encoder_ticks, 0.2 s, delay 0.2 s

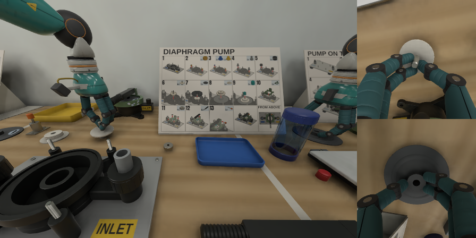R joints 87 71 -98 67 -72 66 -5, 534 -450 20, 1 0 -100, -96 -26 -1, 24, tips 0 -22 145, 12 19 146, -12 18 146. L joints 99 58 -102 84 -75 67 116, 529 238 47, 0 -1 -100, 27 96 -1, 0, tips 0 9 144, 12 -12 147, -12 -5 144. Torso joints 479. Base. Head 0 25. Camera 200 0 215, 91 0 -42, 0 -100 0
3039,2855,934,2814,1227,2804,1994,24,0,-22,145,12,19,146,-12,18,146,3178,2706,893,3004,1192,2808,3373,0,0,9,144,12,-12,147,-12,-5,144,479,0,0,2048,2048,2334

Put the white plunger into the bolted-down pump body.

3117,2900,954,2842,1229,2898,2002,8,0,-15,143,12,12,144,-12,13,144,3253,2744,917,3024,1232,2890,3325,0,0,4,142,12,-5,144,-12,-5,144,478,0,0,2048,2049,2333
